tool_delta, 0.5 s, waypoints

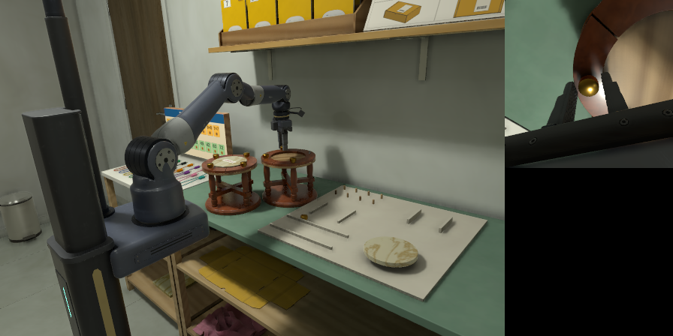R 104 388 1476, 0 100 0, 29 0 -96, 35. Base. Camera 583, -2 31 95, 100 7 0

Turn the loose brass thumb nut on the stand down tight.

R500500500500500373500 B500500500
